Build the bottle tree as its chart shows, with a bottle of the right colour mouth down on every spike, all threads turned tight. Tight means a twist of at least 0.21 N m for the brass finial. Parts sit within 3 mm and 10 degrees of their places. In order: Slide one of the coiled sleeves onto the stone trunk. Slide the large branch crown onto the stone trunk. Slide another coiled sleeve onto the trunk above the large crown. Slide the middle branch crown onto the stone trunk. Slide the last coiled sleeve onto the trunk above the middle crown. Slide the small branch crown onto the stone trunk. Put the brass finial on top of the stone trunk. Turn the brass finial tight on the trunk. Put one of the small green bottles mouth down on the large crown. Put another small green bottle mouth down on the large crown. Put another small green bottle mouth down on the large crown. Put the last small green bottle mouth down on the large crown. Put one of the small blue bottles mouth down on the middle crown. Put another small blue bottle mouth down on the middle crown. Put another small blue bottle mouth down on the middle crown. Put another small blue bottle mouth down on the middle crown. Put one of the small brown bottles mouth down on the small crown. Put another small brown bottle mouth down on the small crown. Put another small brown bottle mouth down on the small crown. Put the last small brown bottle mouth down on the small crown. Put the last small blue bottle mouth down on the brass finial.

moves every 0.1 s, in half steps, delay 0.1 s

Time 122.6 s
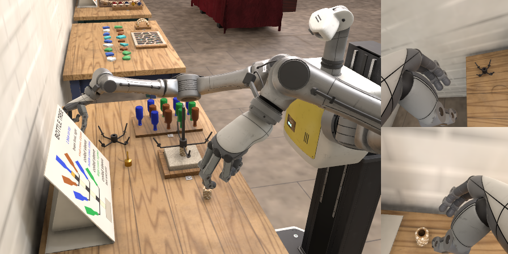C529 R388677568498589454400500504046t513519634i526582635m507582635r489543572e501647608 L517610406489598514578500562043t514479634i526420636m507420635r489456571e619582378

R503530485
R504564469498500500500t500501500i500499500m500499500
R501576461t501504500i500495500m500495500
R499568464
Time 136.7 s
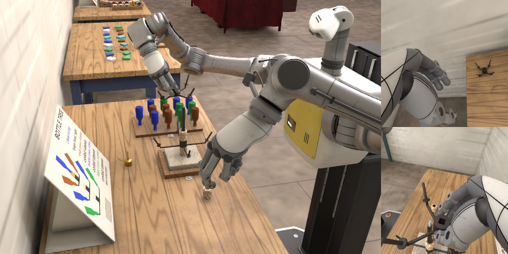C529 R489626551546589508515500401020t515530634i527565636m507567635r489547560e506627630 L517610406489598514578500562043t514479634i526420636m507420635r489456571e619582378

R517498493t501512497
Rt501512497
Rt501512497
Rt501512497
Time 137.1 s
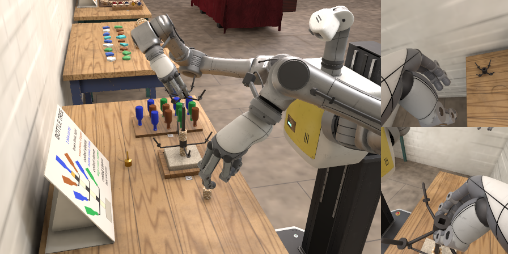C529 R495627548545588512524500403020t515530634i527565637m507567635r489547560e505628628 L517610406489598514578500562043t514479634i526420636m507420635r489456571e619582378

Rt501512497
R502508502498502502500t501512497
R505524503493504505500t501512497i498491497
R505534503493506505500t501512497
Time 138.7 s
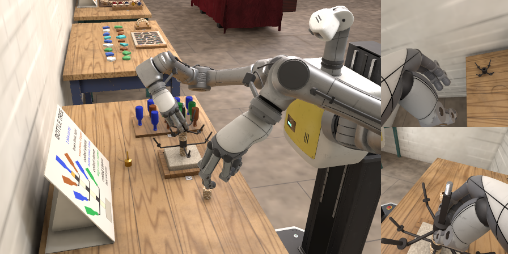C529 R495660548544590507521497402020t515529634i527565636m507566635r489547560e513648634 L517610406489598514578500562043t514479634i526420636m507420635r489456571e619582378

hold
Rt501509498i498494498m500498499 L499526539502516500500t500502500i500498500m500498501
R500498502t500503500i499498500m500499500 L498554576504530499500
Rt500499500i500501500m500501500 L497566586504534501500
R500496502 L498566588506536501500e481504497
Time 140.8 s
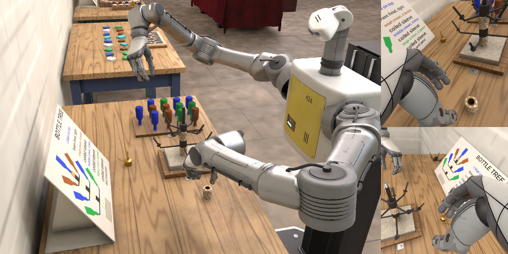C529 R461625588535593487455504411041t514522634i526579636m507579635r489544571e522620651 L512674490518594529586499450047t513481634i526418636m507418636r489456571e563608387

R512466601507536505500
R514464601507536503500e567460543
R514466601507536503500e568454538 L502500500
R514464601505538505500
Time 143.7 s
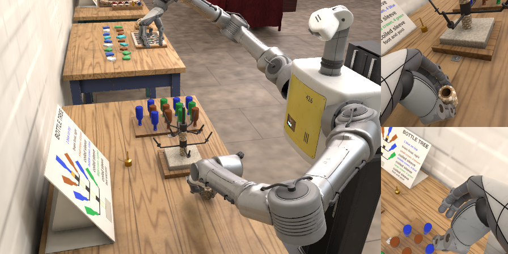C529 R463610635518596479412506452041t514522634i526579636m507579635r489544571e552601669 L516695499518594529585500447023t515472634i526432636m507433636r489456571e555622392

Lt501488497i499504499m499503498r500500497
Lt501487497i499505499m499505498
Lt501487497i499508498m500506498r500500497
Lt501488497m500507498r500500497
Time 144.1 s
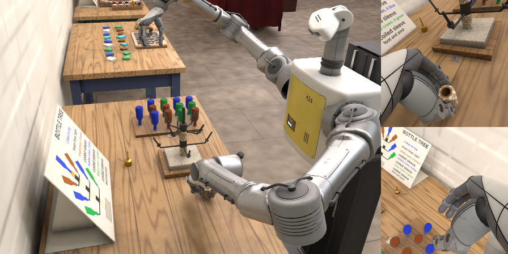C529 R463610635518596479412506452041t514522634i526579636m507579635r489544571e552601669 L516695499518594529585500447022t515470634i526431636m506433635r489456568e555622392

L502492500t501488497r500500497
L501460506t501488497r500500497
L497424515t501488497r500499497
L489410530t501488497r500499497
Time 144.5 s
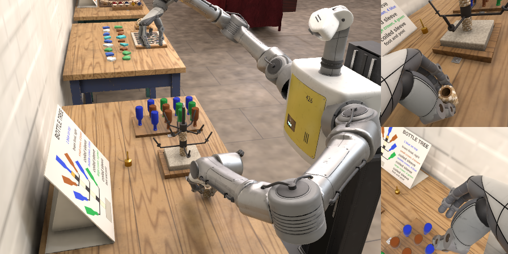C529 R463610635518596479412506452041t514522634i526579636m507579635r489544571e552601669 L516692499518594529585500447021t515470634i526432636m507434636r489456565e555620392

L484408548t501488497r500499497
L479410555t501488497r500499498
L479412555t501488497e460450546
L479410555t501488497r499498499e464448545
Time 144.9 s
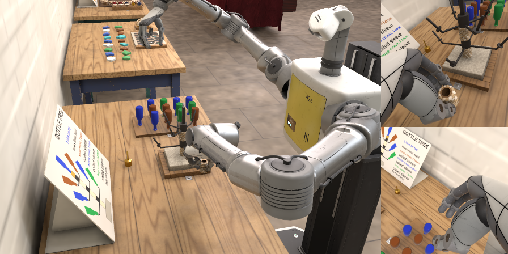C529 R463610635518596479412506452041t514522634i526579636m507579635r489544571e552601669 L512672508518594529585500447021t515471634i526432636m507434636r489455561e549609398

L479410555t501488497e466454547
L479412555t501488497e468458548
L479412555t501488497e471454552
L479412555t501488497
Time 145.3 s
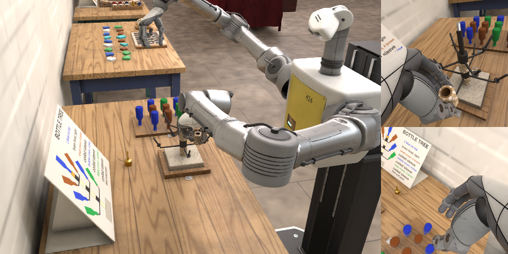C529 R463610635518596479412506452041t514522634i526579636m507579635r489544571e553600669 L507655519518594529585500447021t515471634i526432636m507434636r488453560e541598408

L478414557t501488497
L476416559t501488497m500505498
L475422564t501487497
L473444574t501488497
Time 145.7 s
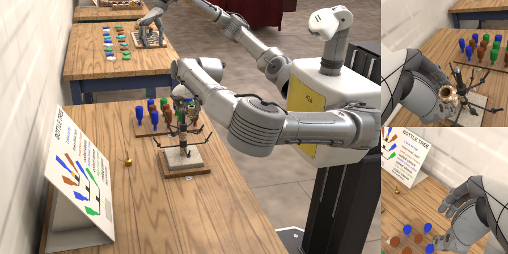C529 R463610635518596479412506452041t514522634i526579636m507579635r489544571e552601669 L501634534519594529585499447021t515471634i526432636m507434636r488453560e535588421

L471466576t501488497
L482484548t501488497
L497496515t501488497
Lt501488497
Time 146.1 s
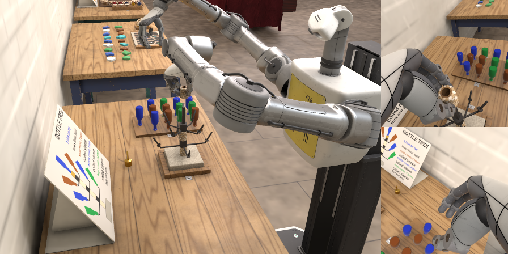C529 R463610636518596479412506452041t514522634i526579636m507579635r489544571e552600669 L495625548519594528584499446021t515471634i526432636m507434636r488453560e530584436

Lt501488497
Lt501488497
Lt501488497
Lt501488497
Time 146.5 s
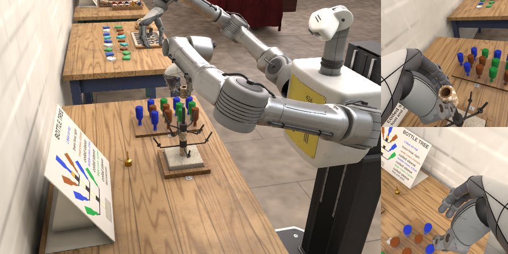C529 R463609635518596479412506452041t514522634i526579636m507579635r489544571e553600669 L495625548518594529585500447021t515471634i526433636m507434636r488453560e530584436

L502498498t501488497
Lt501488497
L502498498t501488497
Lt501488497
Lt501487497
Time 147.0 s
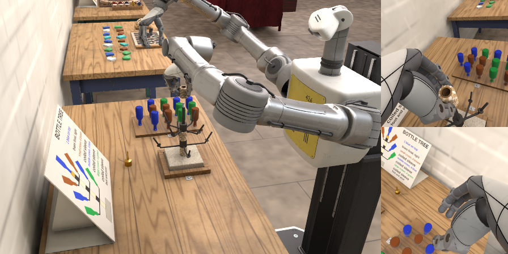C529 R463610635518596479412506452041t514522634i526579636m507579635r489544571e553600669 L495625548518594529585500447021t515471634i526432636m507434636r488453560e530584436

L502508500498500500500t501487497
L502526500494500503500t501488497
L502536500494500503500t501488497e496500511
L502536500t501487497e495506507
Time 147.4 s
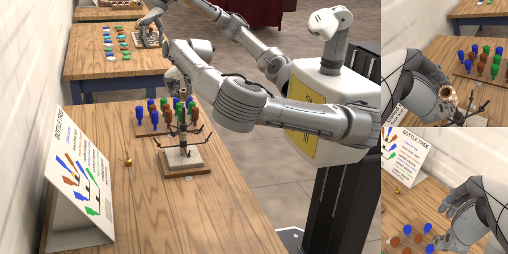C529 R463610635518596479412506452041t514522634i526579636m507579635r489544571e553600669 L495630549517595527585499447021t515471634i526433636m507434636r488453560e529585436

L502534500t501487497e492518503
L504540497t501487497
L504552497t501488497
L504572499t501487497
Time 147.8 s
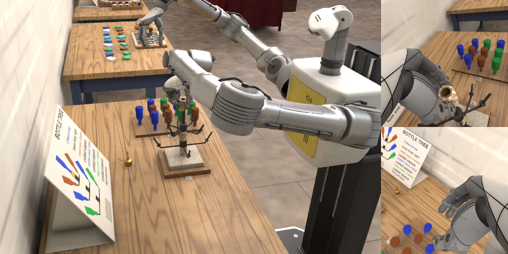C529 R463610635518596479412506452041t514522634i526579636m507579635r489544571e553600669 L495638549517595526585499447021t515471634i526432636m507434636r488453560e528587437

L502570500t501487497
L502548498t501487497
L502524498t501487497
L504508499t501487497
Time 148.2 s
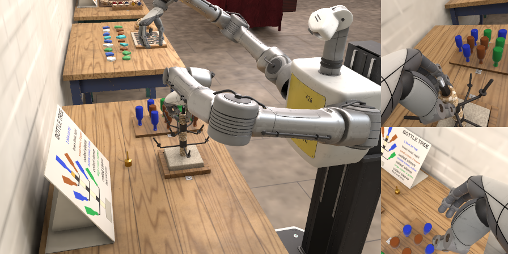C529 R463610635518596479412506452041t514522634i526579636m507579635r489544571e553600669 L495652549517595526585499447021t515471634i526433636m507434636r488453560e526594437

L504502499498498500500t501487497
Lt501487497
Lt501487497
Lt500494499i499503499m500503499
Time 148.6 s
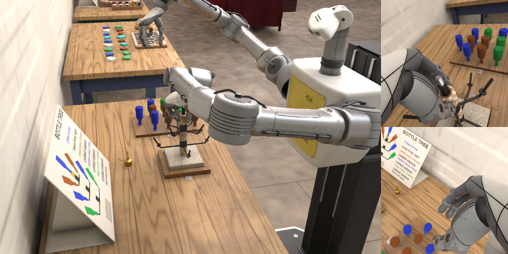C529 R463610635518596479412506452041t514522634i526579636m507579635r489544571e553600669 L495652549517595526585499447021t515471634i526433636m507434636r488453560e526594437

L502500498t500499500i500500501m500500501
Lt500501500i500499500m500499500
Lm500499500
L502492498t500501499i500499499m500498499
L501478494t500501500i500499500m500498500
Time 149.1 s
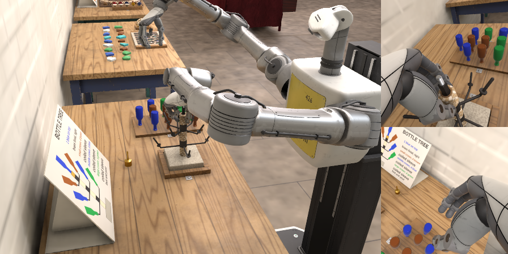C529 R463610635518596479412506452041t514522634i526579636m507579635r489544571e553600669 L494652549517595526585499447025t515473634i526431636m507433636r488453560e526594437

L495458483500498502500t500502500i500497500m500497500
L488440470500494502500t499505500i500493500m500493500r500501503
L483446450500484500500t499507500i500491500m500490500r500501505
L480474433502472500500t499505500r500501506
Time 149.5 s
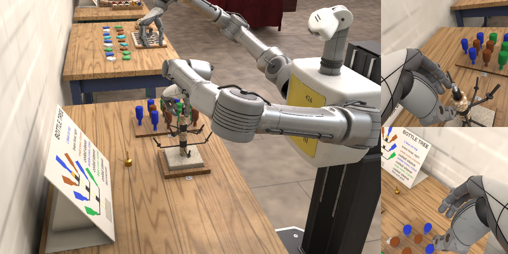C529 R463610635518596479412506452041t514522634i526579636m507579635r489544571e553600669 L492642544515595526587500451034t514476634i526426636m507427636r488454562e528590434

L480500422502464500500t500501500r501501506
L479510420500462500500i499499500r501501505e527476460
L480514422498462500500t500498500r501502504
L482516422498462500500
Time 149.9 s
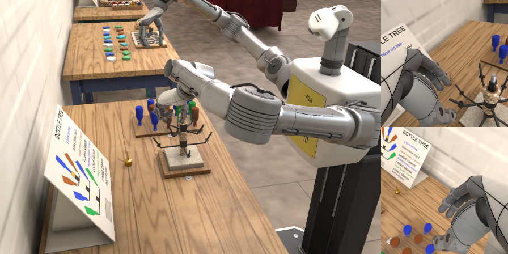C529 R463610635518596479412506452041t514522634i526579636m507579635r489544571e553600669 L487642527508595531597500476042t514479634i526421636m507421636r489455569e535585424

L481518420500462500500
L479520420500462500500r500500501
L480520422498462500500
L482520424498462502500
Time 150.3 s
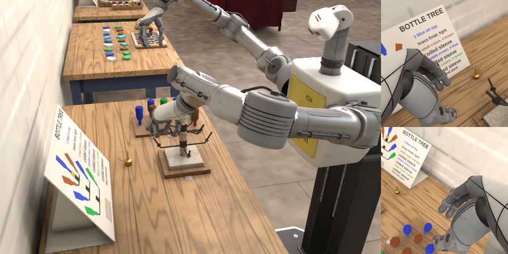C529 R463610635518596479412506452041t514522634i526579636m507579635r489544571e553600669 L482646512500595532600500501041t514478634i525421636m507421636r490456571e540583416

L482520422498462502500
L482520422498462500500
L480520422500462500500
L480520422500462500500e508502490
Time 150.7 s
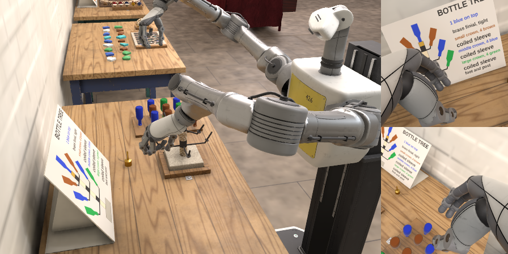C529 R463610635518596479412506452041t514522634i526579636m507579635r489544571e553600669 L477651493489595530594501533041t514478634i525421636m507421636r490456571e544584410

L480520424498462500500
L480520424498462500500
L480520424498462500500
L480522424500462500500
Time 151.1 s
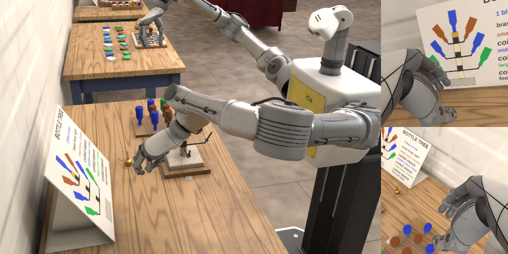C529 R463610635518596479412506452041t514522634i526579636m507579635r489544571e553600669 L471656476480595526581501559041t514478634i525421636m507421636r490456571e547585407

L480520424500462500500
L480520424498460500500
L480520424498460502500
L480520424500462502500
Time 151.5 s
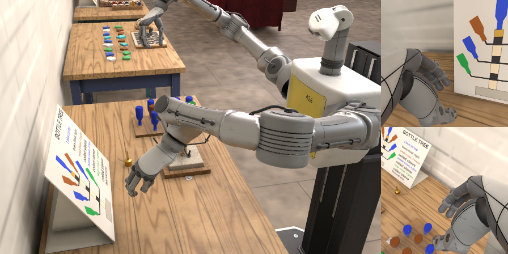C529 R463610635518596479412506452041t514522634i526579636m507579635r489544571e553600669 L466661459473594519560500580041t514478634i525421636m507421636r490456571e547588405

L480520422500462500500
L480520424498462500500
L478518425498462500500
L478516425500462502500
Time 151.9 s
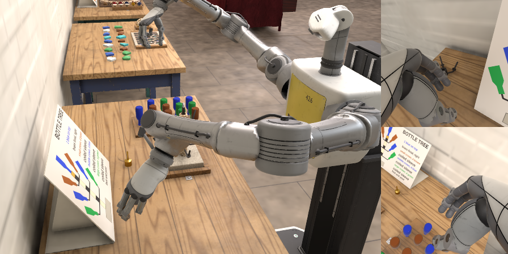C529 R463610635518596479412506452041t514522634i526579636m507579635r489544571e553600669 L462665444469594512538500593041t514478634i525421636m507421636r490456571e547591404

L478518425500462502500
L480518424498462500500
L478518425498462500500
L478518425500462502500
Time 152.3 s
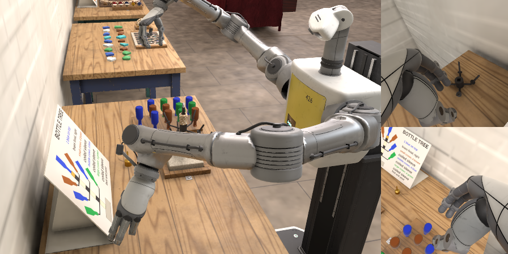C529 R463610635518596479412506452041t514522634i526579636m507579635r489544571e553600669 L456670425467594502506500600041t514478634i525421636m507421636r490456571e545596405

L478518425500462502500
L478516423500462502500
L485512442498472502500
L495504474498488500500
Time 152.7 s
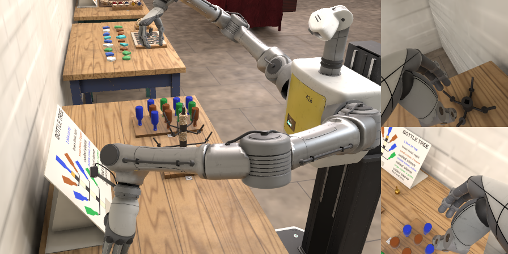C529 R463610635518596479412506452041t514522634i526579636m507579635r489544571e553600669 L451673410467594494480499598041t514478634i525421636m507421636r490456571e540602408

L501500494
hold
hold
L489536496
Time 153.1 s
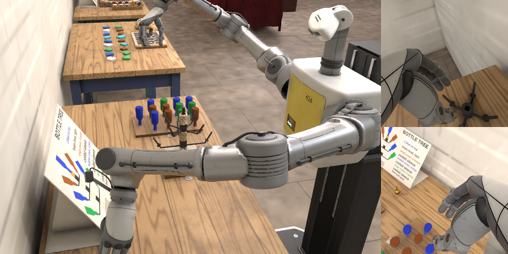C529 R463610635518596479412506452041t514522634i526579636m507579635r489544571e553600669 L450674406467594491475500597041t514477634i525421636m507421636r490456571e539603409

L477572494t500498500i500503500m500503500
L472586493t501495500i500506500m500506500
L474580493t501495500i500506500m500506500
L483558495t501495500i500506500m500506500
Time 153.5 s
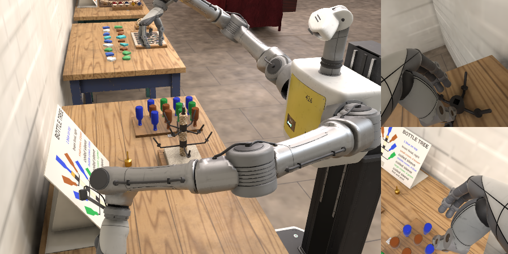C529 R463610635518596479412506452041t514522634i526579636m507579635r489544571e553600669 L445689405468594492475500597033t514474634i525425636m507425636r490456571e535612414

L489534498t501496500i500507500m500506500
L496514499t500501500i500506500m500506500
L502504498t500501500i500507500m500506500
Lt500496499i500502499m500502499
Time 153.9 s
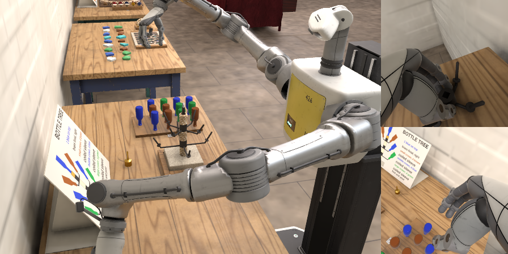C529 R463610635518596479412506452041t514522634i526579636m507579635r489544571e553600669 L442696404467594491475500597025t515473634i525432636m507432636r490456571e532619418

L502500500500500502500t501490498i500502498m499502498r500500498
Lt502485497i499503498m499503498r500500497
Lt501487497i499505499m499504498r500500497
Lt501488497m500505498r500500497
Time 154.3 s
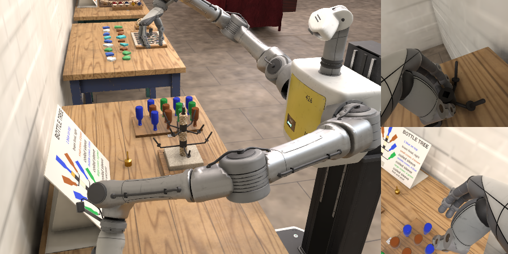C529 R463610635518596479412506452041t514522634i526579636m507579635r489544571e553600669 L442696405467594492475500597022t515470634i526432635m506432635r490456569e533619418

Lt501491498r500500497
Lt500493499m500504499r500500497
Lt500493498r500500497
Lt500492498i499505498m500503499r500499497
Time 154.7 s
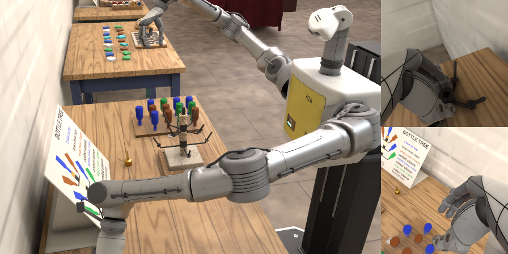C529 R463610635518596479412506452041t514522634i526579636m507579635r489544571e553600669 L442696404467594491475500597022t515470634i526433636m507432635r490456565e533619418

Lt500492498r500499497
L505480505
L511446518500504500500t500492498r499499498
L519428539500508500500t500491498
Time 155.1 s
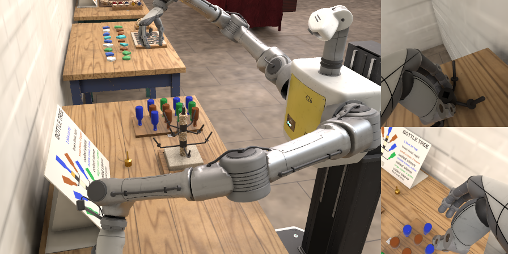C529 R463610635518596479412506452041t514522634i526579636m507579635r489544571e553600669 L443695405467594492475500597022t515470634i525433635m507432635r490455562e533618417

L528432566500510500500t500490498m500504499r500499499
L533442583500512500500t500489497i499506498m500504498r500499499
L534450587500514500500t500489497
L535454589502514498500t500489497
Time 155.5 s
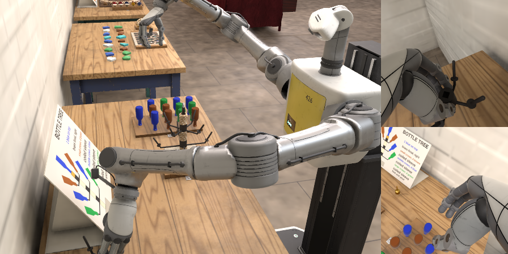C529 R463610635518596479412506452041t514522634i526579636m507579635r489544571e553600669 L449680421465594494484501599021t515470634i525433635m507433635r489454560e535606414

L536454587502514498500t500489498
L537454589502514500500t500489498
L537454589502514500500t500489498
L537456589500514498500t500489497
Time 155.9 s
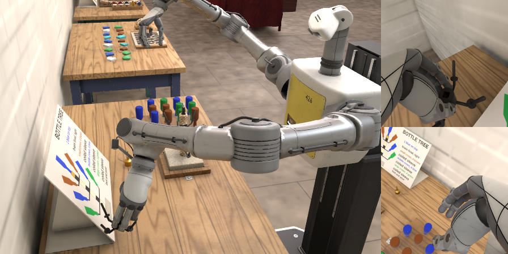C529 R463610635518596479412506452041t514522634i526579636m507579635r489544571e553600669 L456670440465594498494500600021t515470634i525433635m507433635r489454560e536598415

L537454589500514498500t500489497m500504499
L537454591502514498500t500489497i499506499
L537456591502514498500t500489497e487470539
L537456589500514500500t500489497e487468543
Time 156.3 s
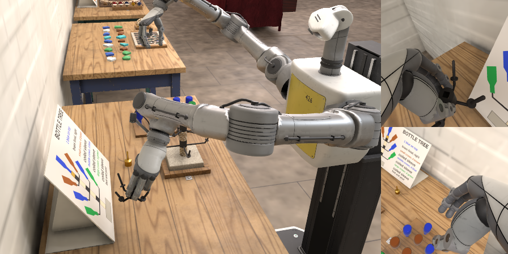C529 R463610635518596479412506452041t514522634i526579636m507579635r489544571e553600669 L463661460466594502505500600021t515469634i526432636m507432635r489454560e534592420

L537454591500514500500t499489497
L537454589502514500500t499490497
L537456589502514500500t499490497i499507498
L537456589500514498500t499489497
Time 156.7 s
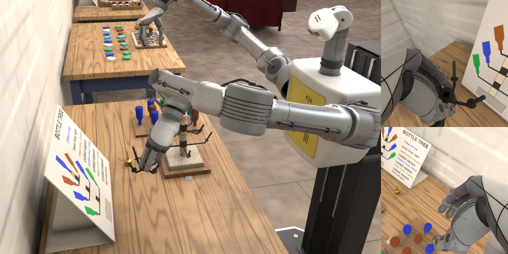C529 R463610635518596479412506452041t514522634i526579636m507579635r489544571e553601669 L471651480465594505516500599021t515469634i526432636m507432635r489454560e532584429

L537454589500514498500t499489497e495452564
L536456587502514500500t499489497e500448567
L537456589502514500500t499489497
L537458589502514500500t499489497e502462569
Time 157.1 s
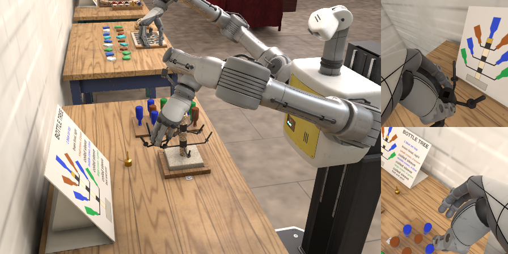C529 R463610635518596479412506452041t514522634i526579636m507579635r489544571e553600669 L477643498466594508525500597021t515470634i526433636m507432635r489454560e531575442

L536460587500514500500t499489497e507454574
L537460589500514500500t499489497e507464572
L537460591502514500500t499489497
L538466589502514500500t499489497
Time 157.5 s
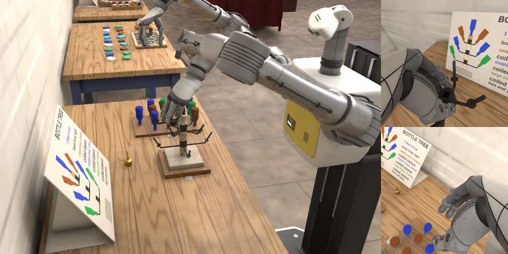C529 R463610635518596479412506452041t514522634i526579636m507579635r489544571e553600669 L485634521468594512536500593021t515469634i526433636m507432635r489454560e532566458

L537468589500514500500t499489497
L537472591500514500500t499489497
L540476594502514500500t499489497
L531484572502512502500t499489497
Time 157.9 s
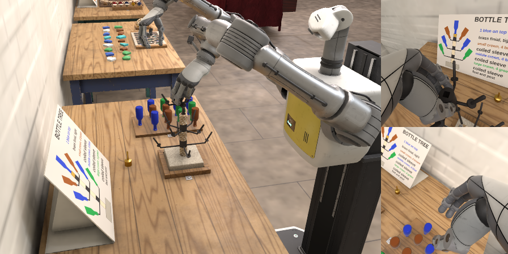C529 R463610635518596479412506452041t514522634i526579636m507579635r489544571e552600669 L493628542470594515545500589021t515469634i526433636m507432635r489454560e534562473

L516492532t499490497
Lt499489497
Lt499489498
Lt499489498
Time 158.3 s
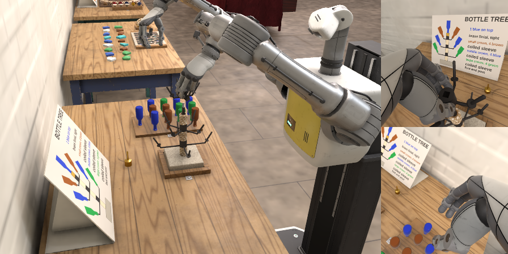C529 R463610635518596479412506452041t514522634i526579636m507579635r489544571e552600669 L496626549470594517549500587021t515470634i526433636m507433635r489454560e535562480

Lt498489497
L504496499t498489497
Lt498489497
L504496497t498489497
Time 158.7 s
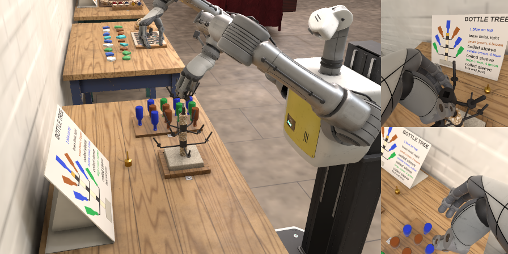C529 R463610635518596479412506452041t514522634i526579636m507579635r489544571e553600669 L496626549470594517549500587021t515469634i526433636m507432635r489454560e535562480

L504496497t498489497
Lt498489497
Lt498489497
L504498497500502500500t498489497
L504502497499514496500t498489497
L503510495497526494500t498489497
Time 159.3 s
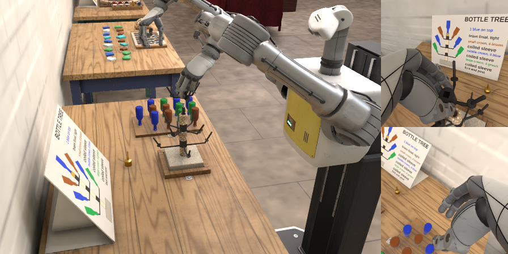C529 R463610635518596479412506452041t514522634i526579636m507579635r489544571e552600669 L496626549470594517549500587021t515469634i526433636m507432635r489454560e535562480

L503522495499520496500t498489497
L504530497t498489497
L502532500500502500500t498489497
L502532500t498489497
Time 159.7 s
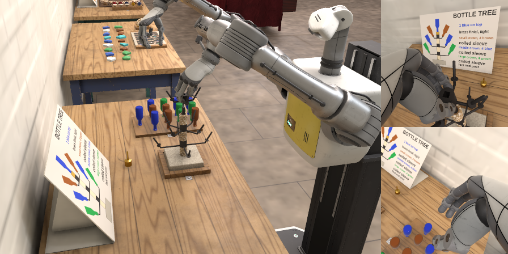C529 R463610635518596479412506452041t514522634i526579636m507579635r489544571e552600669 L496631548475595520560499580021t515469634i526433636m507432635r489454560e533564476

L504532497t498489497
L504530497500498500500t498489497
L504528499500492500500t498489497
L504522499500488500500t498489497
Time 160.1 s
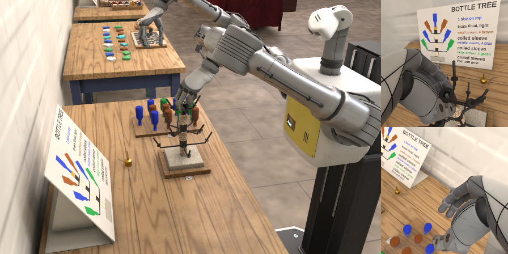C529 R463610635518596479412506452041t514522634i526579636m507579635r489544571e553600669 L496639549475595520560499580021t515469634i526433636m507432635r489454560e531568478

L504512497t498489497
Lt498489497
Lt498490497
Lt497490497
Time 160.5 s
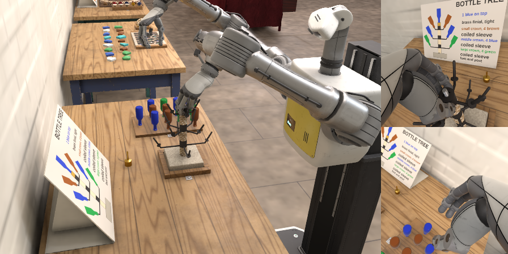C529 R463610635518596479412506452041t514522634i526579636m507579635r489544571e553600669 L496642549474595518556499583021t515469634i526433636m507433635r489454560e530569480

R503502491t500499500i500501500m500502500 Lt498492498i499505498m500503499
R495524462501490504500t500498500i500502500m500503500 Lt499497500i500502500m500501500
R487546431503478506500 Lt500500501i500499500m500499500
R485556417503472508500 L502498500t500501500
